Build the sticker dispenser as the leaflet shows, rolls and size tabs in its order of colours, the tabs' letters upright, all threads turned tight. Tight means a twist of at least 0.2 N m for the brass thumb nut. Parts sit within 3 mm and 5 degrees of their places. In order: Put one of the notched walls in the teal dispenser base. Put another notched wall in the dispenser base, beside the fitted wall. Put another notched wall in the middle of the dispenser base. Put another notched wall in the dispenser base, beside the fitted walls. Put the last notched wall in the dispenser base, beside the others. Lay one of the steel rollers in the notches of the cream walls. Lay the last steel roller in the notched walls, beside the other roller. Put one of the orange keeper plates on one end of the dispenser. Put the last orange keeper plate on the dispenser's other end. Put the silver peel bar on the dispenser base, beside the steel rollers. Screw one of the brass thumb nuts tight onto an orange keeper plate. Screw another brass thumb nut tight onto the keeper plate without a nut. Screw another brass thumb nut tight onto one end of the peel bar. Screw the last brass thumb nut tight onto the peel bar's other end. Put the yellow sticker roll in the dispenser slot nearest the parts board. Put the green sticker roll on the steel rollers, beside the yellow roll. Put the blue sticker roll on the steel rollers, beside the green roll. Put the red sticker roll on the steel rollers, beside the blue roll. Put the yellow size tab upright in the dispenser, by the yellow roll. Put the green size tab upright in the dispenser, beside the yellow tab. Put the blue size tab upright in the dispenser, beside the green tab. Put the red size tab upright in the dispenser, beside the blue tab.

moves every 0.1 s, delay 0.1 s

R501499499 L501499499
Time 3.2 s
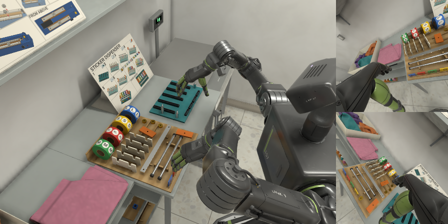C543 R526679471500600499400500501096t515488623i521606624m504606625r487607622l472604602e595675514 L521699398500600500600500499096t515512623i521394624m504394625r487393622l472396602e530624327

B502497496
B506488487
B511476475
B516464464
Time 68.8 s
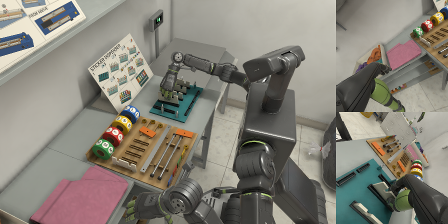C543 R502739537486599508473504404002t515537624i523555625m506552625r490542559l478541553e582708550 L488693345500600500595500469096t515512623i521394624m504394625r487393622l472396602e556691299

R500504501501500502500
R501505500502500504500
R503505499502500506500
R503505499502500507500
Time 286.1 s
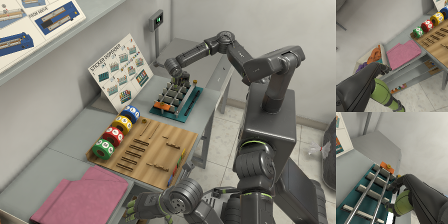C543 R512726544503600502545497589031t515524625i524570626m506570625r490540566l479539560e564660548 L488693345500600500595500469096t515512623i521394624m504394625r487393622l472396602e556691299

R466498464499490501500e466487473
R466498464500490501500
R466498464500490501500
R466498465500490500500
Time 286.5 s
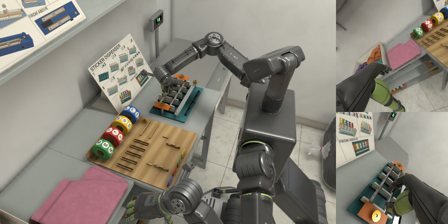C543 R496726527502600502531497595031t515524625i524570626m506570625r490540566l479539560e549657536 L488693345500600500595500469096t515512623i521394624m504394625r487393622l472396602e556691299

R466499465500490500500
R466500465500490501500e474501467
R468507466499491501500
R470515468499491501500
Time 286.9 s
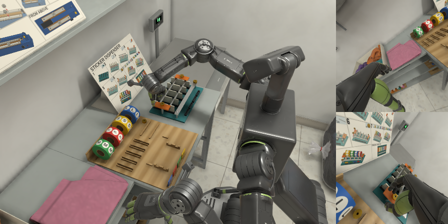C543 R480726511502600502516497599031t515524625i524570626m506570625r490540566l479539560e537659521 L488693345500600500595500469096t515512623i521394624m504394625r487393622l472396602e556691299

R477528476500493501500
R484535484500495501500
R492532492
R498522498
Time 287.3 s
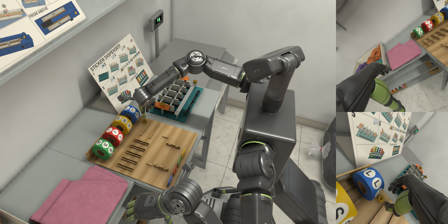C543 R470740501502600502506498600031t515524625i524570626m506570625r490540566l479539560e530669512 L488693345500600500595500469096t515512623i521394624m504394625r487393622l472396602e556691299

R501512500
hold
hold
R501499501
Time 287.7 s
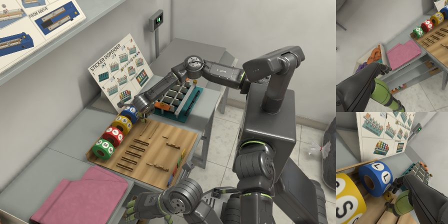C543 R470744501501600502506498600031t515524625i524570626m506570625r490540566l479539560e530671511 L488693345500600500595500469096t515512623i521394624m504394625r487393622l472396602e556691299

hold
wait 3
R502499501
R503499501
hold
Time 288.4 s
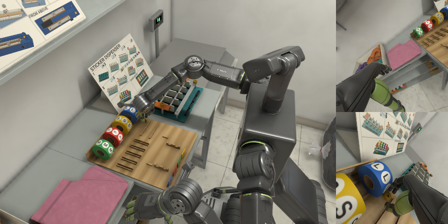C543 R470744501501600502506498600031t515524625i524570626m506570625r490540566l479539560e530671512 L488693345500600500595500469096t515512623i521394624m504394625r487393622l472396602e556691299

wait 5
R501499501
hold
R501501501
R500506502500500501500
R500510503
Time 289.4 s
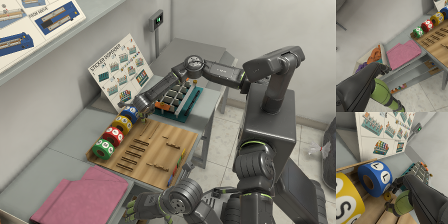C543 R470745502501600502506498600031t515524625i524570626m506570625r490540566l479539560e530672512 L488693345500600500595500469096t515512623i521394624m504394625r487393622l472396602e556691299

R500510502
R501506501
hold
hold
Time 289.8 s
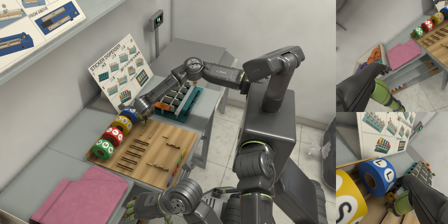C543 R470748502500600502506498600031t515524625i524570626m506570625r490540566l479539560e530674512 L488693345500600500595500469096t515512623i521394624m504394625r487393622l472396602e556691299

Rt500505500i500494500m500496500
hold
R501500500t500505500i500493500m500496501
Rt500505500i500493500m500496501
Rt500505500i500493500m500495500
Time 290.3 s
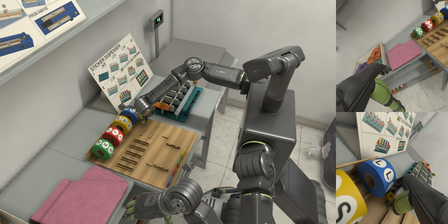C543 R470748502500600502506498600021t515529625i524564626m506565626r490540566l479539560e530674512 L488693345500600500595500469096t515512623i521394624m504394625r487393622l472396602e556691299

R501501500500500500500t500500499i500498499m500494499
Rm500494500
Rt500505499i499494499m500499500
Rt501511498i499492499m500499499r500500498l500501498
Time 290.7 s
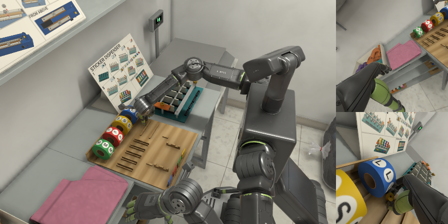C543 R470748502500600503506497600019t515528624i524562626m506560626r490540566l479539560e530674512 L488693345500600500595500469096t515512623i521394624m504394625r487393622l472396602e556691299

R501500500t501514497i499492498m500498498r500500497l501500497
Rt501512497l501500497
Rr500500497l501500497
Rr499500497
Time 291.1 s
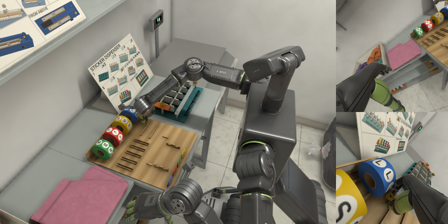C543 R470748502500600503506497600017t514530624i525562626m506561625r491540563l479539557e530674512 L488693345500600500595500469096t515512623i521394624m504394625r487393622l472396602e556691299

Rl500500498
Rt502511498r500500497l500500498
R501499500
R501490500500499500500r500501497l500501498
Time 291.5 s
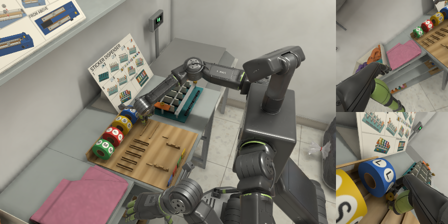C543 R470748502501600503506497600017t514530625i525562626m506561625r490540559l479539554e530674512 L488693345500600500595500469096t515512623i521394624m504394625r487393622l472396602e556691299

R502479501500497500500
R505474502500488500500t503508498i499494498m500498499
R509474502500478500500r500502499l500501499
R512479503500472500500r500501500l500501500e519477528
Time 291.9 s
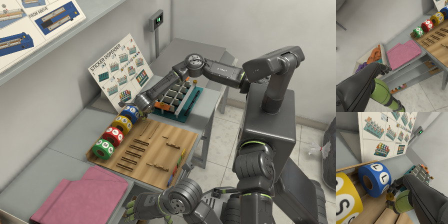C543 R471740502501600503493497600017t515530625i525562626m506561625r490541558l479540553e534667518 L488693345500600500595500469096t515512623i521394624m504394625r487393622l472396602e556691299

R512485503499469501500t502510497i498493498e522481530
R512490503499468500500t501511497m500497499e524485530
R512492503500468500500i498492498r500501499l500500499e525488528
R512494503500467501500e527492528
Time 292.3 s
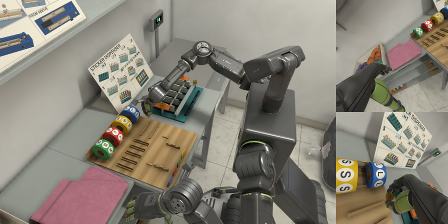C543 R476734503500600502448499586017t515530625i524562626m506561625r490542558l478541552e544659531 L488693345500600500595500469096t515512623i521394624m504394625r487393622l472396602e556691299

R512495503500468501500l500501499e528497528
R512495503500468500500r499500499e529499527
R512497503499468500500t502509498e529500524
R512498503499468501500i499493498m500498499e530500522
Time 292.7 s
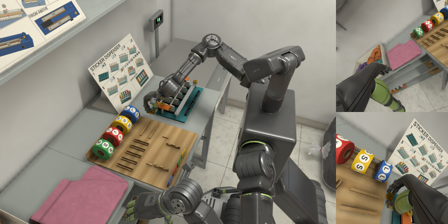C543 R481733504500600502414499550017t515530625i524562626m506561625r490543556l478542551e557658543 L488693345500600500595500469096t515512623i521394624m504394625r487393622l472396602e556691299

R512497503500468501500i499492498m500497499l501499500
R512496504500468500500t502511497
R512497504500468500500i498492498
R511498504500468500500e520500510
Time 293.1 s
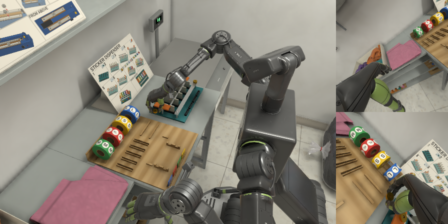C543 R486732505500600501400500503017t515530625i525562626m506561625r489543556l478541551e569659550 L488693345500600500595500469096t515512623i521394624m504394625r487393622l472396602e556691299

R511498504500468500500l500501500e517500508
R510497504500469501500
R510497504500470501500e513517509
R510498504500469501500e509524508
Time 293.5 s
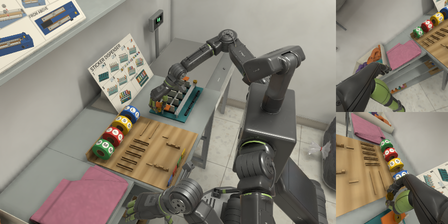C543 R491732506501600500413501451017t515530625i524562627m506561625r489543556l478542551e575663554 L488693345500600500595500469096t515512623i521394624m504394625r487393622l472396602e556691299

R511499503500468500500e502521504
R512498503500467500500e498514501
R512498503500467500500
R511498502500468500500
